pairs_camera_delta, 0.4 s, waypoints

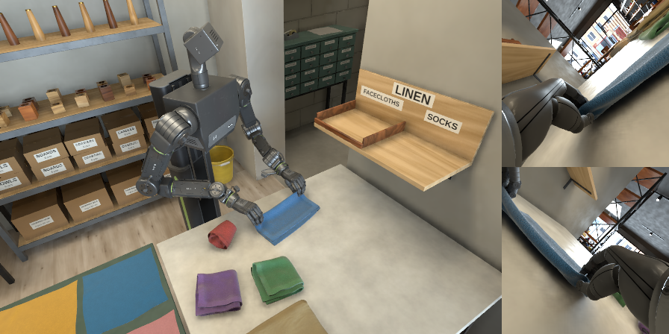R 31 214 1203, 52 82 23, 66 -21 -72, 5, tips 14 33 102, 18 51 105, 3 52 105, -11 48 102, -23 49 91. L 205 118 1314, 40 91 12, -47 9 88, 5, tips 13 -34 102, 17 -52 105, 4 -52 104, -10 -48 103, -23 -50 92. Base. Camera 907, -8 -81 -58

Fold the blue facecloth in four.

R: position x=-2 y=+1 z=+4 rotation rx=+0.1 ry=-0.1 rz=+0.1 grip=-5 thumb thumb_x=+0 thumb_y=+6 thumb_z=-2 index index_x=+0 index_y=-6 index_z=-2 middle middle_x=+0 middle_y=-2 middle_z=-1 ring ring_x=+0 ring_y=-1 ring_z=+0 little little_x=+0 little_y=+1 little_z=+0 | L: position x=-2 y=+1 z=+3 rotation rx=+0.1 ry=-0.1 rz=+0.1 grip=-5 thumb thumb_x=+0 thumb_y=-4 thumb_z=-1 index index_x=+0 index_y=+4 index_z=-1 middle middle_x=+0 middle_y=+1 middle_z=+0 ring ring_x=+0 ring_y=+0 ring_z=+0
